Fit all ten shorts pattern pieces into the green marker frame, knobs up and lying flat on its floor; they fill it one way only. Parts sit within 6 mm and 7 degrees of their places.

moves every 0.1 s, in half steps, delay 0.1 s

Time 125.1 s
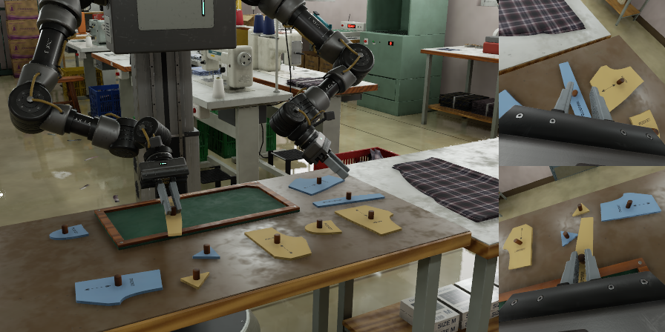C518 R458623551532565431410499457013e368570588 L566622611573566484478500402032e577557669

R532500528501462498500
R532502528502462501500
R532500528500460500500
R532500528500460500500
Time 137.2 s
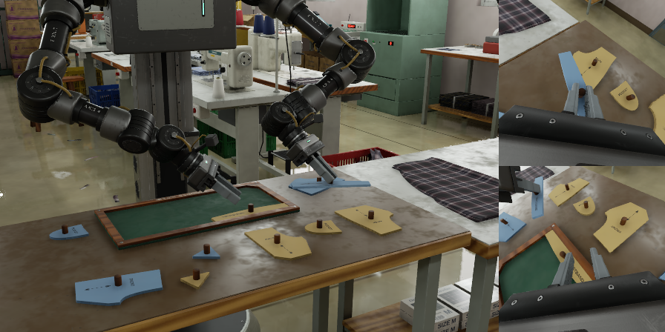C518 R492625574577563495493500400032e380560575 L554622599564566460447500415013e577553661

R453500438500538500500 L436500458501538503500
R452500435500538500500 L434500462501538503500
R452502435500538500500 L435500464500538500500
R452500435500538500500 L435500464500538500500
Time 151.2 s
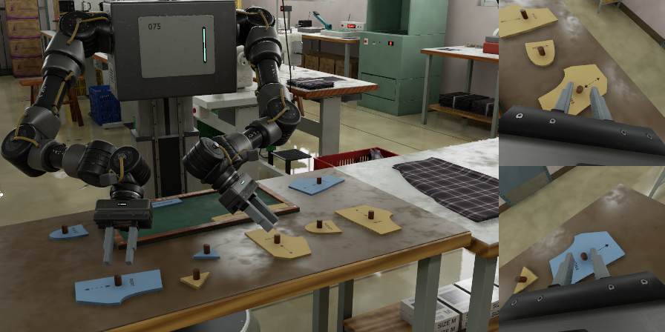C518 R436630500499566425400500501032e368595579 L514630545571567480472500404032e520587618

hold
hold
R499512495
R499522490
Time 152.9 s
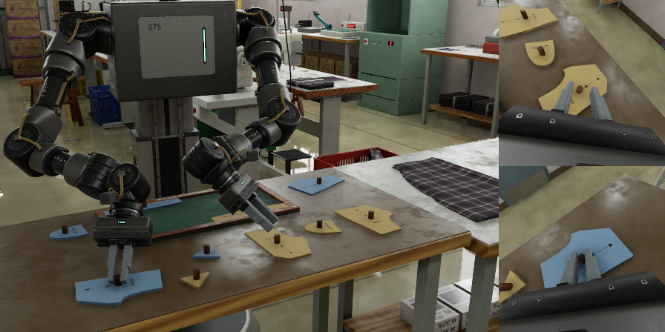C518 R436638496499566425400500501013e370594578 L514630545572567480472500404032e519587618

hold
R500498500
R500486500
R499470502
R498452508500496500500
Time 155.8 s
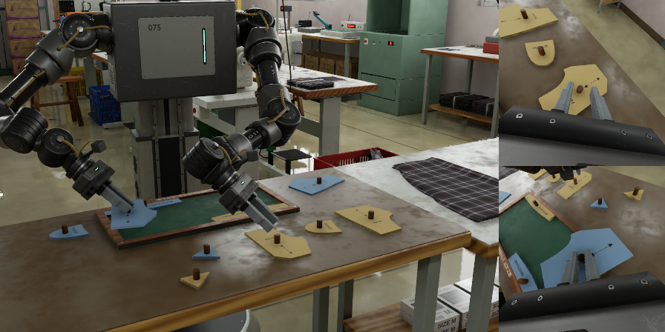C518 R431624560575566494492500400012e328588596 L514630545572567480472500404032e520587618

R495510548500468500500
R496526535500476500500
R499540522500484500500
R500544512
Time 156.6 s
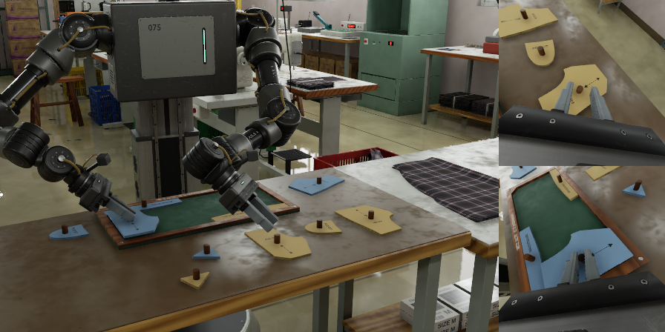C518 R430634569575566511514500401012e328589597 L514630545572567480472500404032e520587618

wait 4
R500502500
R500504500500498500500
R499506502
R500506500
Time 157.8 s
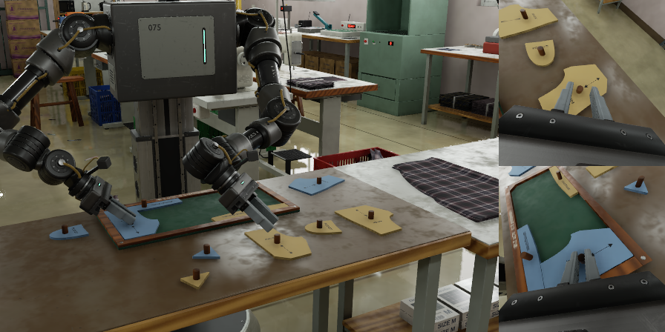C518 R430636569574566511515500401012e329590597 L514630545572567480472500404032e520587618

hold
R499500497
hold
hold
L505510499
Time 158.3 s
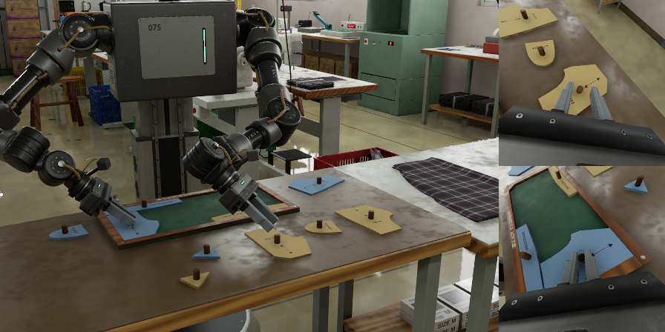C518 R430637569575566511515500401012e329590597 L514630545572567480472500404032e520587618

L511522497
L515528497500498500500
L514530499
L511524497
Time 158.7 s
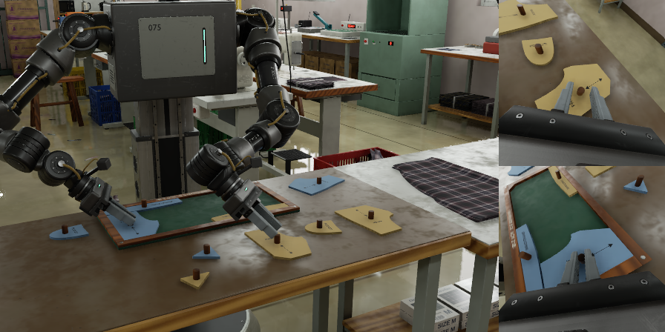C518 R430637569575566511515500401012e329590597 L517635545572567481473500404032e519589619

L508518498
L505510499
L503506499
hold
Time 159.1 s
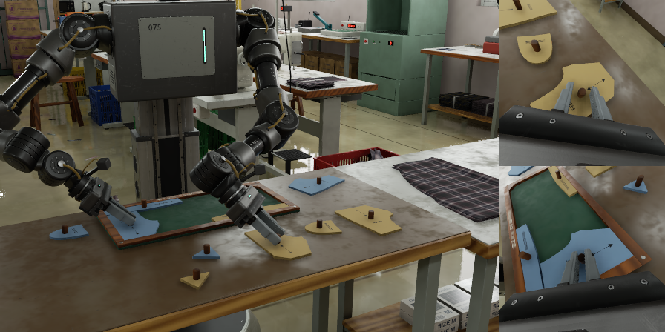C518 R430637569575566511515500401012e329590597 L518638544572567480473500404032e518590620

hold
R498500499500500500520 L500500500500500500468
hold
hold
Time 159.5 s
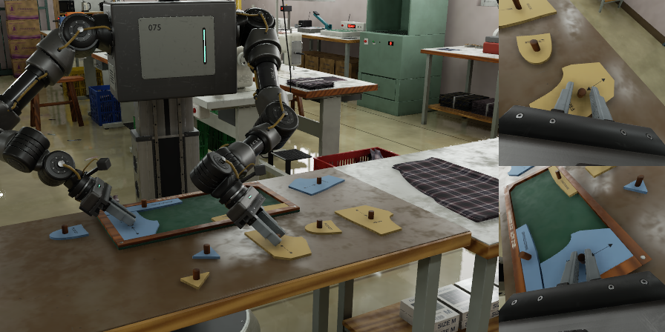C518 R429637569575566511515500401020e329590597 L518638544572567480473500404032e518590620

hold
hold
hold
hold
hold
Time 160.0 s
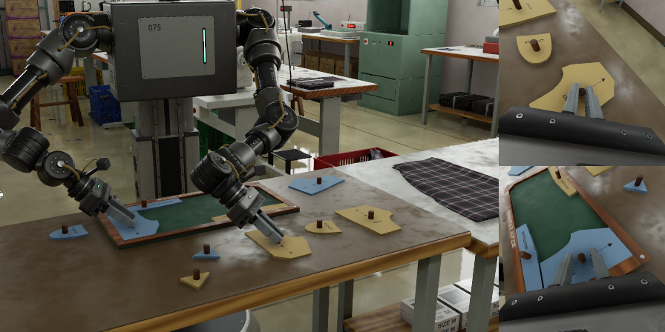C518 R429637569575566511515500401032e329590597 L518638544572567480473500404013e518590620

Le510500503
hold
hold
hold
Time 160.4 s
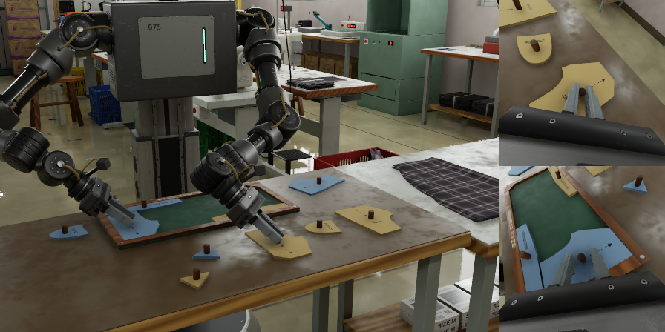C518 R429637569575566511515500401032e329590597 L518638544572567481474500404013e519590620

hold
R500494500 L497494501
R500478500 L499480502
R500464500 L500464500500502500500
R497454501500504500500 L499448502500506500500e526496503
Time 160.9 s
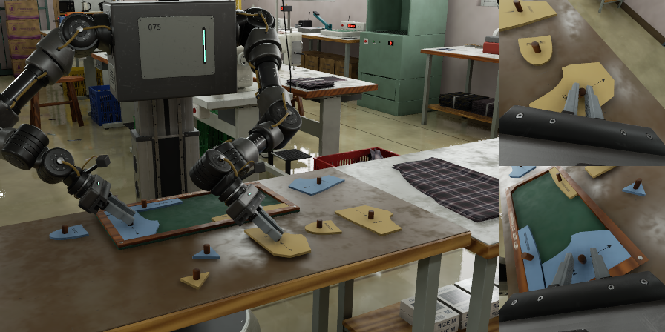C518 R429634569575566511515500401032e328589597 L518636544572567480473500404013e520590620

R493458500500510500500 L498442503500512500500e532502509
R483474497500518500500 L500446507498522499500
R476490498500526500500 L498462511500530500500
R468498495500534500500 L496484511500536500500
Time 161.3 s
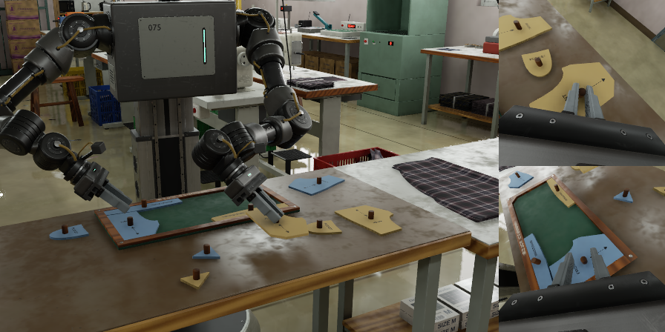C518 R427627568575566504505500400032e325586597 L517625545569567471462500408013e527590621

R466500494500538500500 L495496513500538500500
R465500493500540500500 L494502515500538500500
R465500493500540500500e466492550 L495500513500538500500
R464500495502540501500e472494548 L495500516500538500500
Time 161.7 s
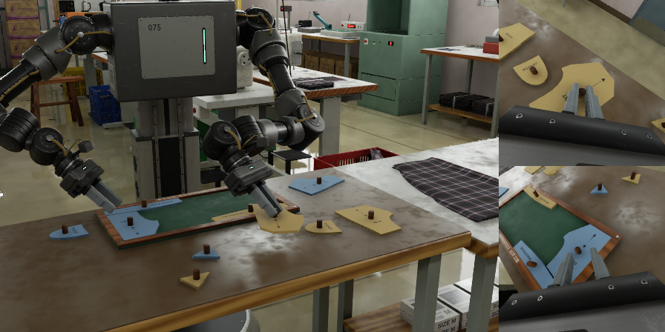C518 R420627567573566483478500403032e316583607 L516624548558567454438500422013e536594628

R464500495501540503500 L494500518500538500500
R464500495499540502500 L494500518500538500500
R462500494500540500500 L494500518500538500500
R462500494500540500500 L493500519500538500500
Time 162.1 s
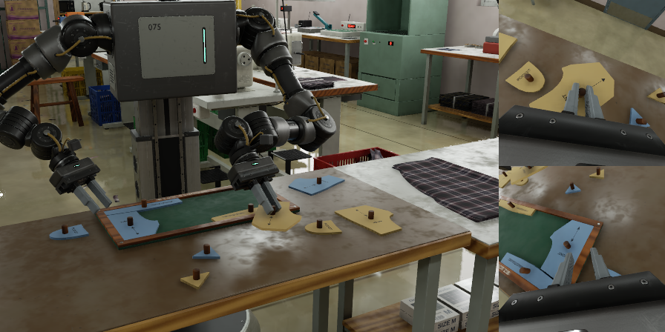C518 R412627566565567464451500413032e310582617 L515624552543567439419500442013e545597637

R462500494499540502500 L492500521500540500500
R464500495499540502500 L494500522500538500500
R464500495500540500500 L494500522500538500500
R464502495502540501500 L493500524500538500500
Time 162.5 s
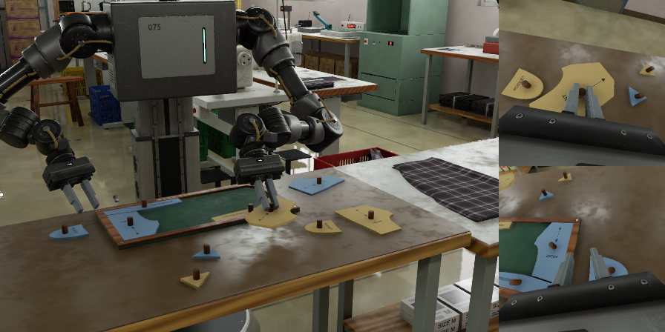C518 R404627564551567447428500431032e307583626 L513624556525567430406500467013e552600647

R462502494502540501500 L491500523500540500500
R464502495499538502500 L490498524500538500500
R464504495499538502500 L494498526500538500500e500518532
R466508494500538500500 L495500529500538500500
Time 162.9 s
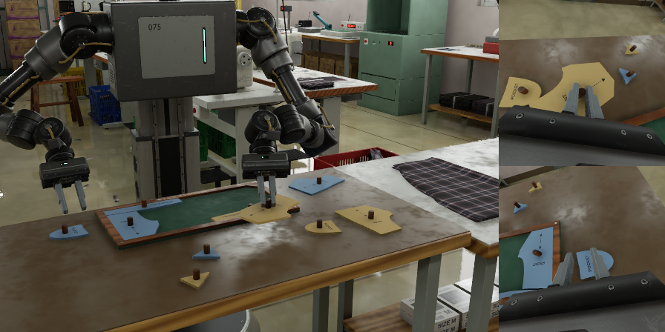C518 R396627563534568435411500454032e309588635 L511624561504567426400500495013e551608659

R473510496500532500500 L495502529502538501500
R480508498501522503500 L493504528502538501500
R488506497501512503500 L492500530502538501500
R495502497500506500500 L494498531499538502500
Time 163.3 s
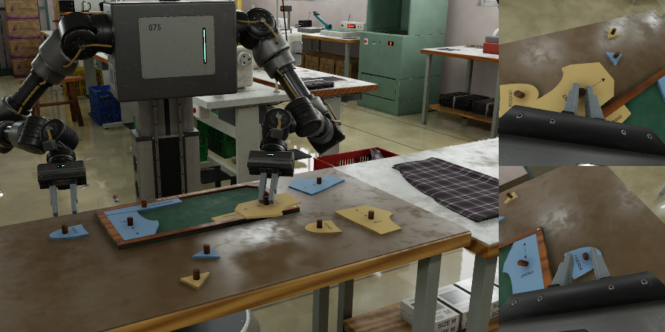C518 R390629563520568430404500473032e318600647 L510624568483567428403501523013e557606663

L494498531500538500500
L494500534500538500500
L493500535500538500500
R500500500 L493500535502540501500
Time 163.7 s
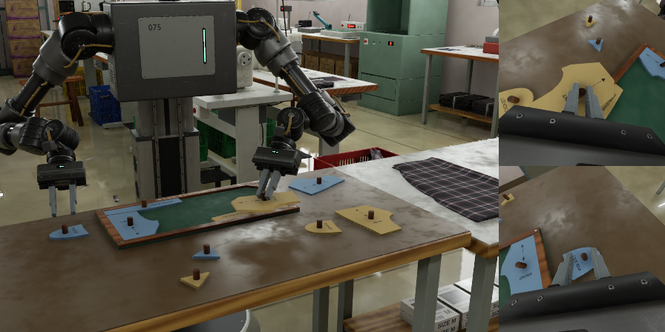C518 R390629562519568429403500475032e320602649 L509624575464567435413501549013e564602667

L493500535502538501500
L492500537500538500500
L491500539499540502500
L493498540499538502500
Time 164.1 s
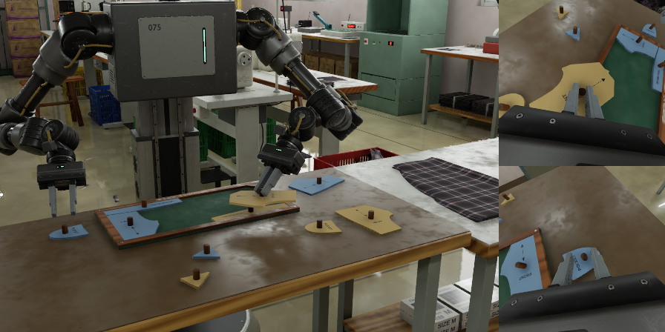C518 R390629562519568429403500475032e320602649 L507624582447567448430500572013e570597669

L493498540500538500500
L495500541500538500500e526468492
L494500543502540501500e529460489
L493500544502540501500e531456486
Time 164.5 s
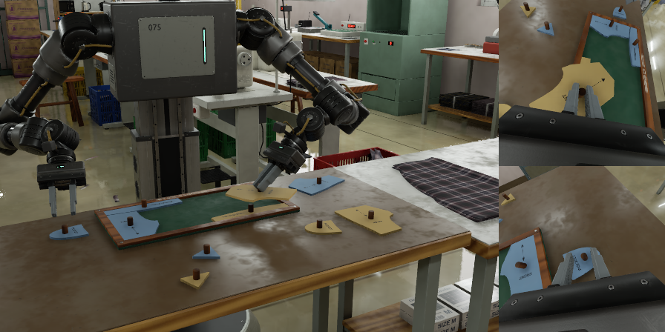C518 R390629562519568429403500475032e320602649 L505624591434567465453500588013e575593669

L493498544500538500500e526460483
L494500545500538500500e524458482
L494500545500538500500e524454479
L495500548500540500500e519456476
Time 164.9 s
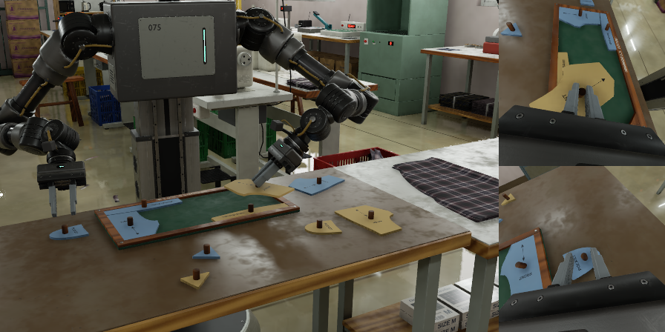C518 R390629562519568429403500475032e320602649 L504624601427567485480500598013e580584666

L494500550500540500500e513460473
L494498550502538501500e512458472
L497500549502538501500e510460471
L496504546500536500500e505466471
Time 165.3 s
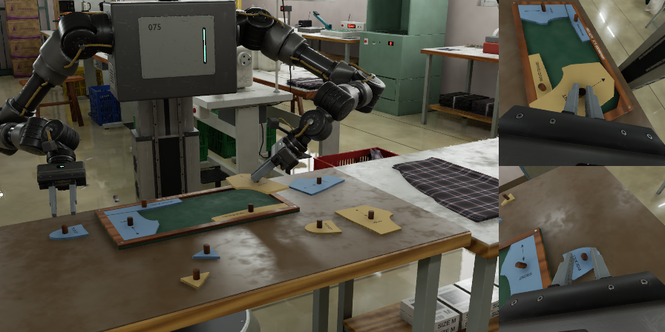C518 R390629562519568429403500475032e321602650 L503624611426566506508500600013e584575661

L496514539500530500500e501476475
L497532529501520498500
L499544518501512498500
L499540509500506500500
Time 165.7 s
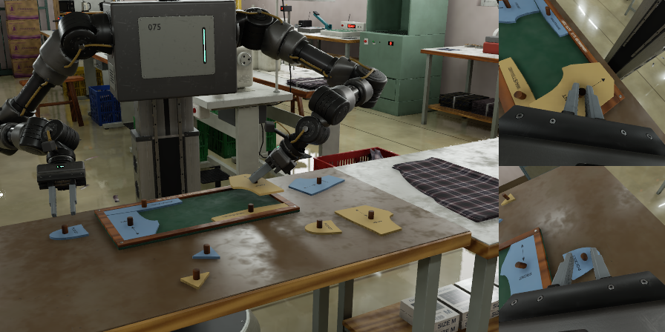C518 R390629562519568429403500475032e321602650 L502629618428567520527500596013e584570656

L499528502
L500516500
hold
hold
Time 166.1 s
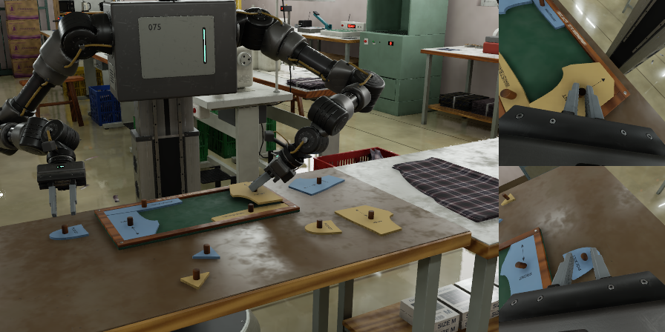C518 R390629562519568429403500475032e321602650 L502634619429567521528500596013e582573656

L500500500
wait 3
L500504500
L500508500
L500508500500498500500
L500508500
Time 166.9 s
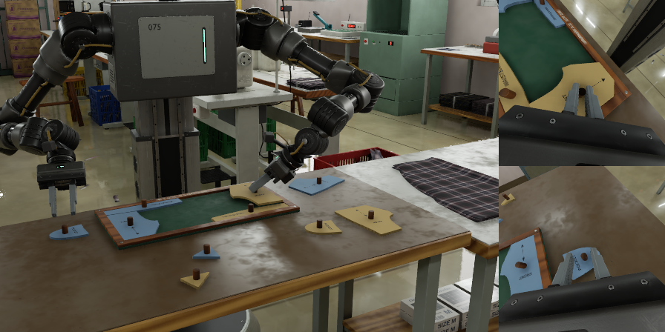C518 R390629562519568429403500475032e321602650 L502635619429567521528500596013e582574656

L500508500
L500508500
L502504501
L503502502
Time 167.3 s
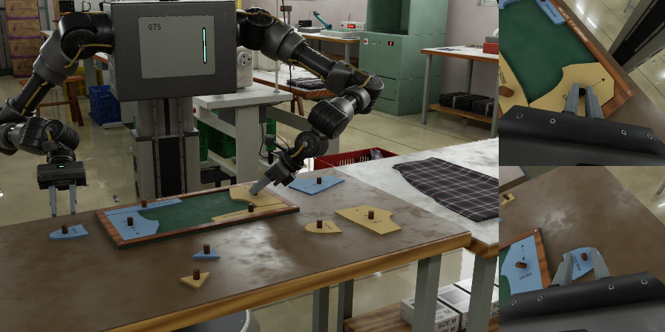C518 R390629562519568429403500475032e321602650 L502636619428567520527500596013e582574656

hold
hold
R502512497 L502500501500500500500
R502524492
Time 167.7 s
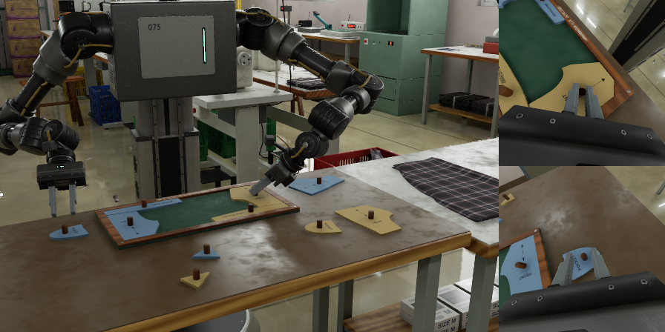C518 R390629562519568429403500474032e321602650 L502637619428567520528500596013e582574656

R502530489
R502530489
R502526489
R502520492
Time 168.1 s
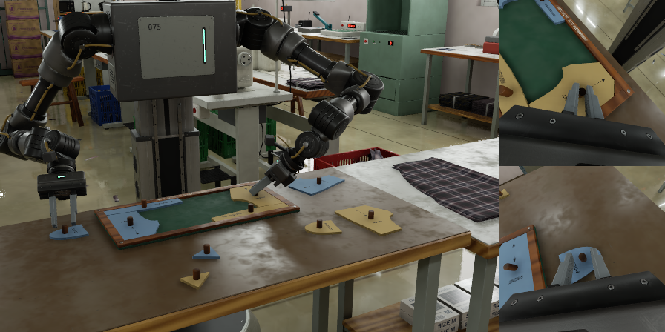C518 R390636560519568430403500474032e328608656 L502637619428567521528500596013e582574656

R501512494
hold
hold
R500500500500500500468 L502502501500500500519
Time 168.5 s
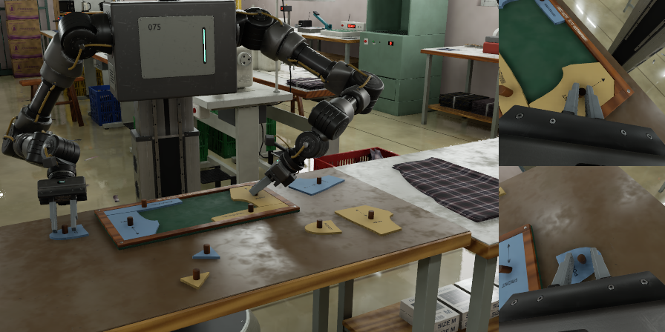C518 R390638559519568429403500475032e332610657 L502637619428567521528500596013e582574656

hold
hold
R502500501
hold
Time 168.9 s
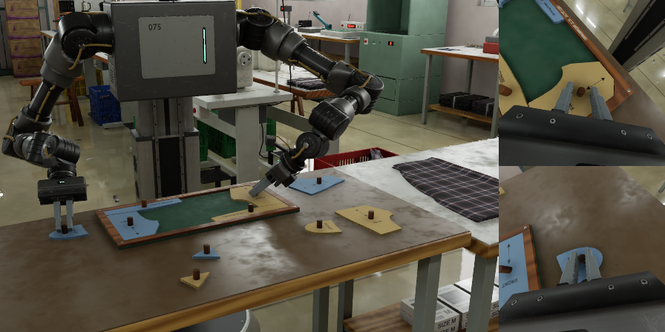C518 R390638559519568429403500475013e332610657 L503637619428567521528500596032e582574656

hold
R500498500 L500496500
R500486500 L500482500
R500472500 L500468500
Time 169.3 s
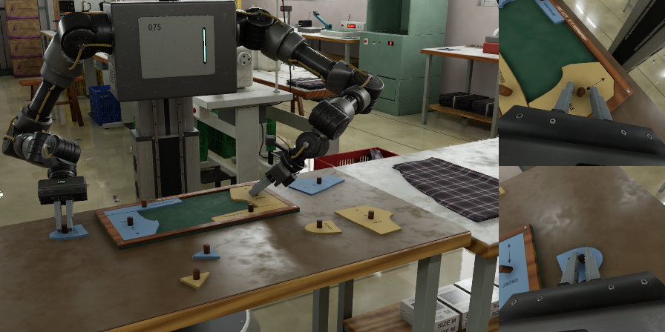C518 R391638559519568429403500475012e332610657 L503636619428567521528500596032e582574656

R505456503500496500500 L501456498500498500500
R515446506500488500500 L503454495500494500500
R526450511500478500500 L508468486500484500500
R535466516500470500500 L513486478500476500500
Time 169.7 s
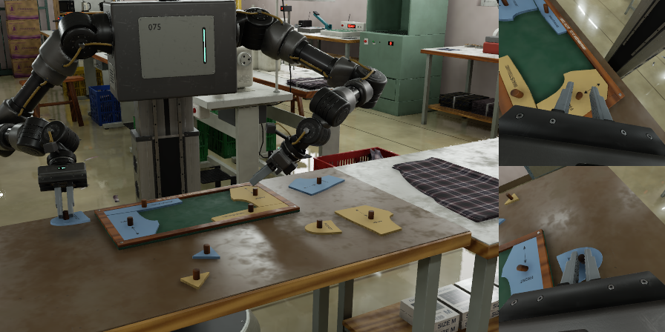C518 R393628560522568430405500469012e320602645 L503627618428567518525500597032e584571657

R542482522502464501500 L520498474502468501500
R547492527502462501500 L523500469500464500500
R549498526501460498500 L524500467500462500500
R549502524501458498500 L522498466499462502500
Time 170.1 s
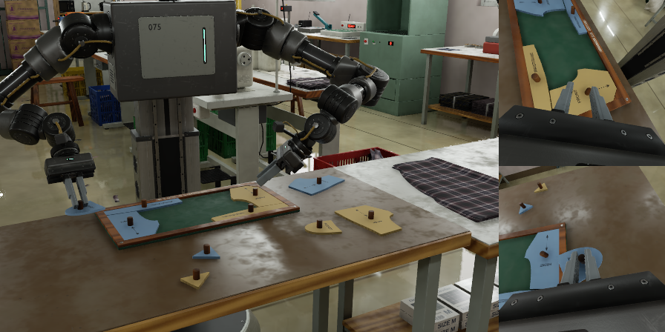C518 R402624565539568438416499446012e310587628 L507627612426567501501500600032e587571664

R547500523500458500500 L522500466499460502500
R549500524500460500500 L525502466500460500500
R550500525501460498500 L525500466500462500500
R549500524501460498500 L524500467498462499500
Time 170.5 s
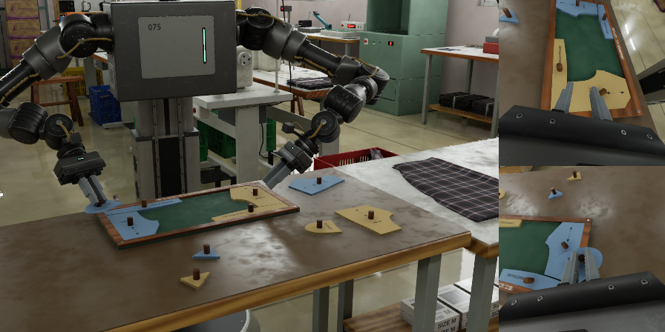C518 R412625569555568452435500424012e311585621 L512627605428567480473500596032e590571673

R546498524500460500500 L524500467498460499500
R548498525500460500500 L525500466500460500500
R548500525500460500500 L525500466500462500500
R549500524500460500500 L526500467500462500500
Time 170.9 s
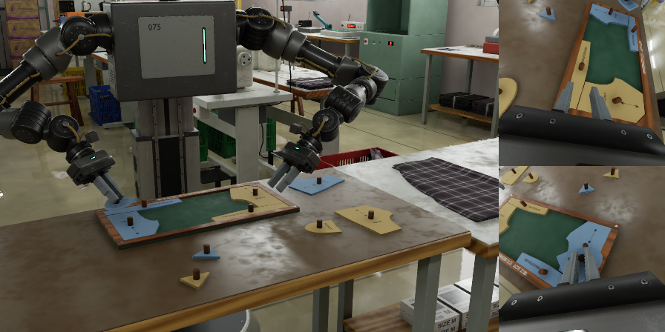C518 R422625575567568470459500409012e314586613 L517627598437567461447500585032e590573679

R546498524502460501500 L525498468500460500500
R546498524502460501500 L524500467500460500500
R546500524500460500500 L525500466498462499500
R546502524500460500500 L524500467498462499500
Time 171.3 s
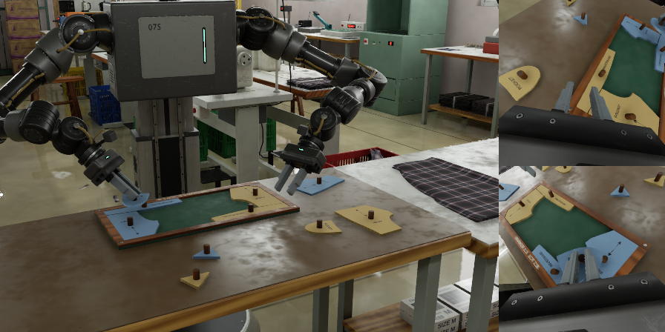C518 R432624580572568491487500401012e322588604 L523627591451567445425500566032e590574682

R544502523501462498500 L525500468500460500500
R539508520500466500500 L525500468500460500500
R528524516500476500500 L525500468500462500500
R517538510500484500500 L525500468498462499500
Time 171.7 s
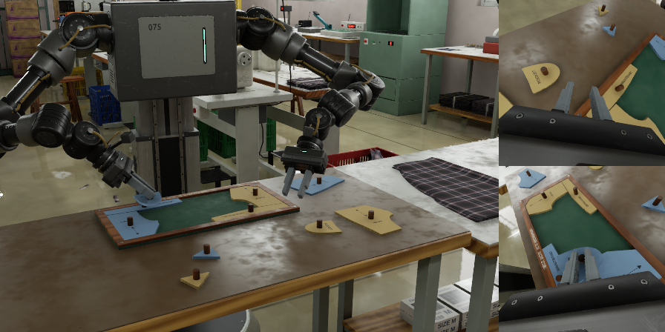C518 R441626584573568510514499401012e333592596 L528627584468567433409500543032e588577682

R507540504 L525498468498462499500
R502532501 L525498468500460500500
R500518500 L525500468500460500500
R500508500 L525502468501462498500e482516467
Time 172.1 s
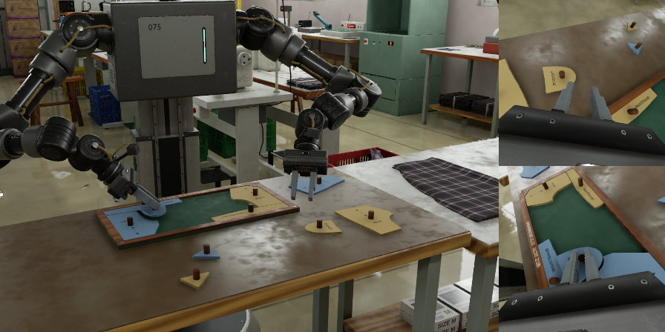C518 R442633585572568513518500402012e336595597 L534627577488567426401499515032e585582679

L525504468501462498500e482516464
L525504468500462500500
L523508472500464500500
L521510475499466497500
